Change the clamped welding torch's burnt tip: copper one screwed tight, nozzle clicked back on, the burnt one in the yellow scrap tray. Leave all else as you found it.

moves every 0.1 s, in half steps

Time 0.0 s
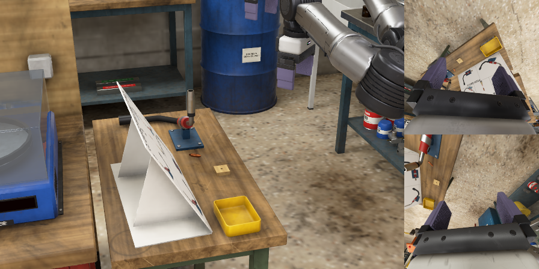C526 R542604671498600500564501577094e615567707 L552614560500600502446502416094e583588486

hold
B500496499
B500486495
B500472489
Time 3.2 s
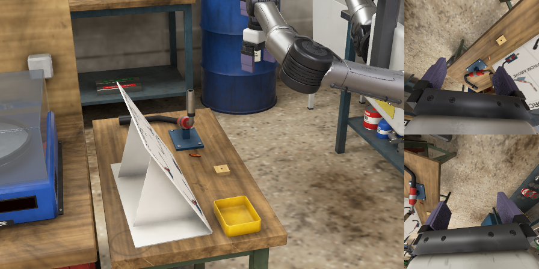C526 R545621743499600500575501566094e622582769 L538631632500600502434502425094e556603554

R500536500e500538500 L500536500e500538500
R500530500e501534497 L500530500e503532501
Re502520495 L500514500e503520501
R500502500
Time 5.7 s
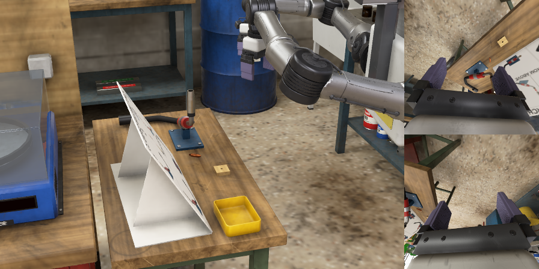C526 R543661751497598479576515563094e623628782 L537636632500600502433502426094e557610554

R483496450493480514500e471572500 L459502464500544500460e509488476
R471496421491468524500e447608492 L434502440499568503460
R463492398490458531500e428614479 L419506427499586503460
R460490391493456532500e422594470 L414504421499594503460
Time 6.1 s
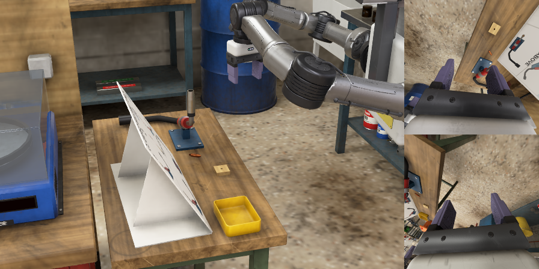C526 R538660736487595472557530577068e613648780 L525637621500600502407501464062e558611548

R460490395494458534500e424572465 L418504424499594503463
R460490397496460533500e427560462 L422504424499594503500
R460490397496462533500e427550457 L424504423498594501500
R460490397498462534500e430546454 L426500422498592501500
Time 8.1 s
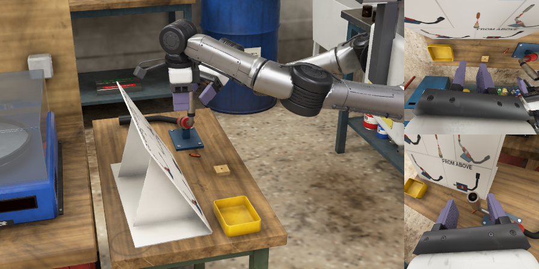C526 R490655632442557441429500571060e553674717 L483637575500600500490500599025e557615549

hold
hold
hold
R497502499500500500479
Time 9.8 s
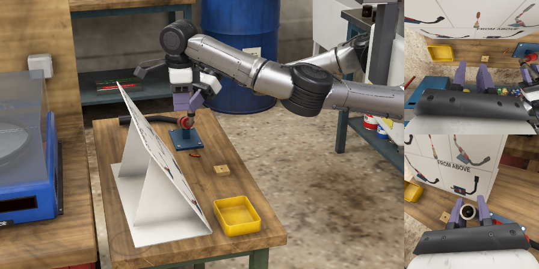C526 R484660629442556441429500570025e552672716 L483637575500600500490500599025e557615549

hold
hold
R499486503
R500470500
R500446500
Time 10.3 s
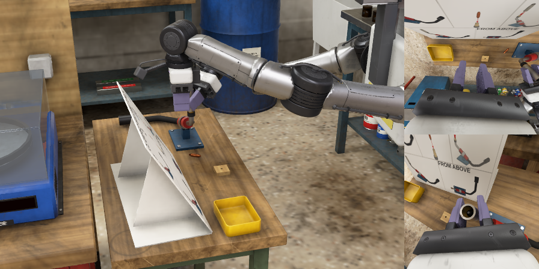C526 R484657629442556442429500571024e551671715 L483637575500600500490500599025e557615549

R500424500 L498500505500502500500
R498420501 L502504523500506500500
R499418507500502500500 L511510548500512500500
R497446537500508500500 L517514578500518500500
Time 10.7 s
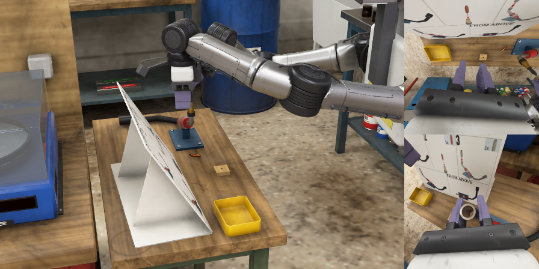C526 R484640630441556442430500572024e547661714 L485638582500600500496500600025e556616550

R493486570502514499500 L518518600500524500500
R488522596502520499500 L521520614502528499500
R487540608501522497500e536530567 L519516619502528499500
R484544611499520498500e540532567 L511510618500528500500
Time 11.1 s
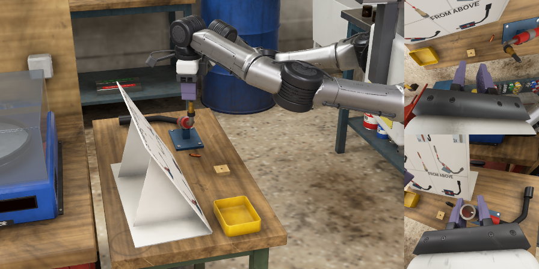C526 R481645651434557451441501581024e552663726 L489642607500600500516500599025e554618560

R482540612500518500500 L504506617500530500500
R480534613501518502500 L498506614500530500500
R482528608499518503500 L493508603500528500500
R487522586500514500500 L493528570501520502500
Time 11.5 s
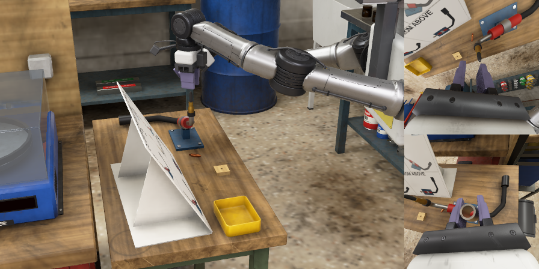C526 R478652674428556460452500588024e561667740 L488644630500600500537500593025e554617584

R491514560500510500500 L496550535501510502500
R495506527 L497556508
R499504507 L500548500
R500500500 L500528500500500500500
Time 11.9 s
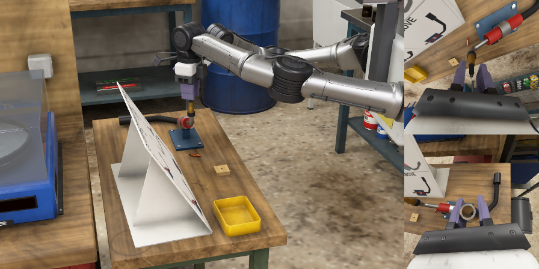C526 R477653680426556462455500589024e565667744 L488655632500600500539500592025e553623585

L500512500
hold
hold
hold
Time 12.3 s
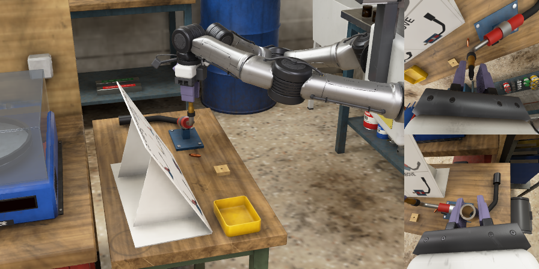C526 R477653680426556463455500589024e565667744 L488655632500600500539500592025e553624585

R500500500
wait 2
L499506498500500500493
L501512497500500500475
L502510499
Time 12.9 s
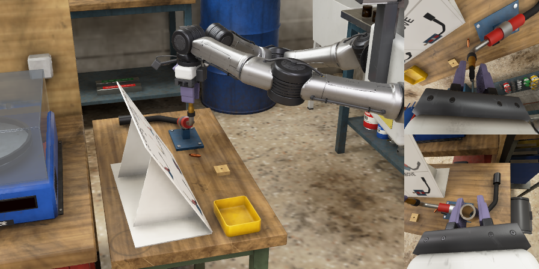C526 R477653680426556462455500589024e565667744 L488656632500600500539500592025e552624584

hold
hold
hold
hold
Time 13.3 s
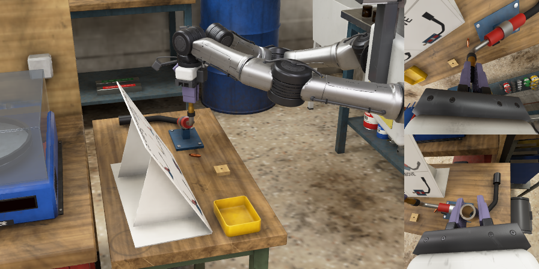C526 R477653680426556463455500589024e565667744 L488657632500600500539500592009e552624584

L499500498500492500500
L499500498500454500500
L499500498500414500500
L499498498500394500500
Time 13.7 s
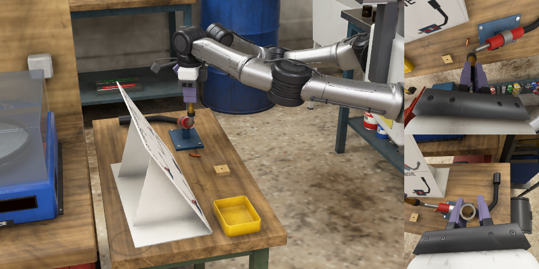C526 R477653680426556463455500589024e565667744 L488657632500600500508500600009e552624584

L499498498500390500500
L499496498500390500500
L499496498500390500500
L499496498500390500500
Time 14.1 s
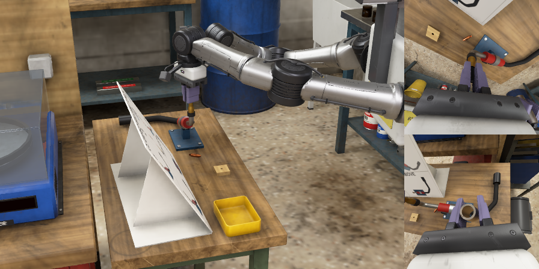C526 R477653680426556463455500589024e565667744 L488657632500600500433500574009e552624584

L499496498500390500500
L499496498500390500500
L499496498500390500500
L499496498500390500500
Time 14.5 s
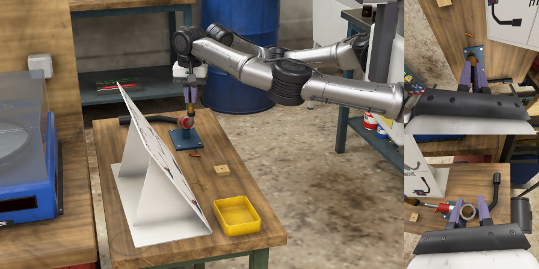C526 R477653680426556463455500589024e565667744 L488657632500600500400500501009e552624584

L499496498500390500500
L499496498500390500500
L499496498500390500500
L499496498500390500500
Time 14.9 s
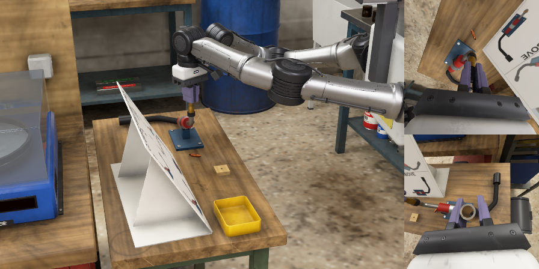C526 R477653680426556463455500589024e565667744 L488657632500600500430500428009e552624584

L499496498500390500500
L499496498500390500500
L499496498500390500500
L499496498500390500500
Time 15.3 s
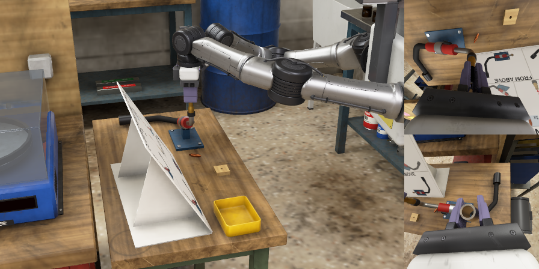C526 R477653680426556463455500589024e565667744 L488657632500600500505500400009e552624584

L499496498500390500500
L499496498500390500500
L500496500500390500500
L500496500500390500500
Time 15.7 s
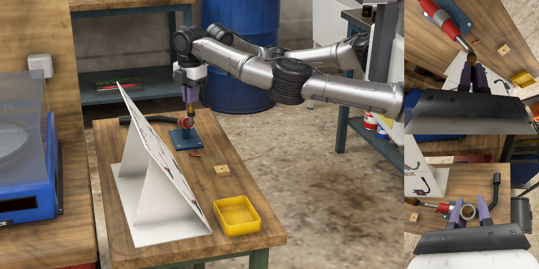C526 R477653680426556463455500589024e565667744 L488657632500600500576500436009e552623584

L500496500500390500500
L500496500500390500500
L500496500500398500500
L500496500500436500500
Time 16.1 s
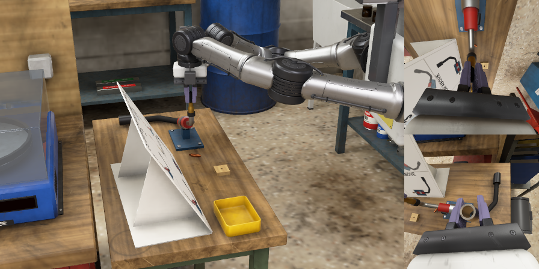C526 R477653680426556462455500589024e565667744 L488657632500600500600500510009e553623584

L500496500500476500500
hold
hold
L500496500500502500510
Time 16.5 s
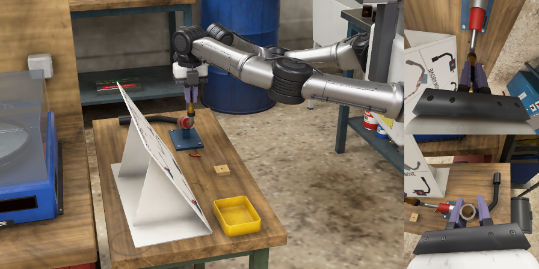C526 R477653680426556462455500589024e565667744 L488657632500600500598500520009e553623584

L500496500500502500507
hold
hold
hold
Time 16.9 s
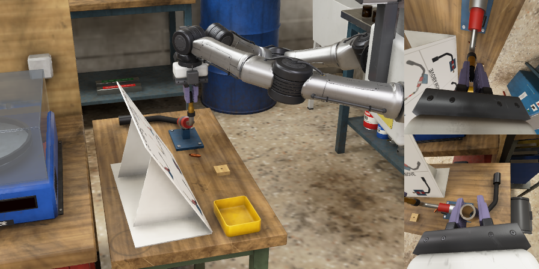C526 R477653680426556462455500589024e565667744 L488656632500600500598500520016e553623584

hold
L500502500500506500500
L500502500500546500500
L499502498500588500500
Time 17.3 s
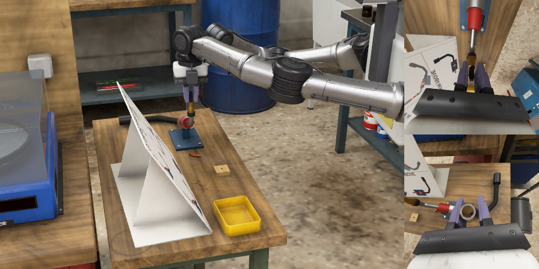C526 R477653680426556462455500589024e565667744 L488656632500600500600500506016e553623584

L499500498500608500500
L500500500500612500500
L501500502500612500500
L500500500500612500500
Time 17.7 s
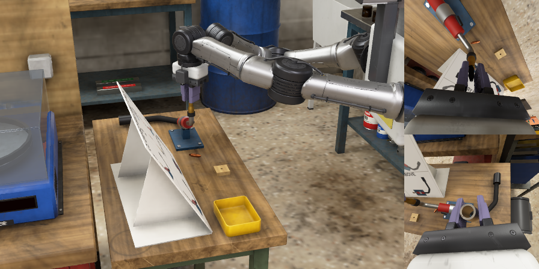C526 R477653680426556462455500589024e565667744 L488656632500600500573500432016e553623584

L500500500500612500500
L500500500500612500500
L500500500500612500500
L500500500500612500500
